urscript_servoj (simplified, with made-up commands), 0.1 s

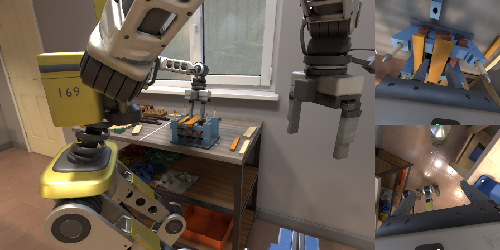R joints -33 131 29 112 -61 69 -141, 398 -284 231, 0 0 -100, 0 -100 0, 110. L joints 71 80 -83 119 -83 82 88, 315 304 109, -17 -19 -97, 77 -64 0, 42. Torso joints 302. Base. Camera 86 -614 402, 19 93 -33, 98 -21 -4
right: servoj([-0.5734, 2.2877, 0.5078, 1.9603, -1.0697, 1.1988, -2.4671])
right: rq_move(0)
left: servoj([1.2434, 1.3970, -1.4423, 2.0853, -1.4553, 1.4380, 1.5375])
left: rq_move(158)
set_torso([0.302])
set_base([0.000, 0.000, 0.0000])

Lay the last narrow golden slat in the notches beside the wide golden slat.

left: servoj([1.2555, 1.3982, -1.4306, 2.0892, -1.4424, 1.4571, 1.5435])
left: rq_move(144)
set_base([0.000, 0.000, 0.0001])
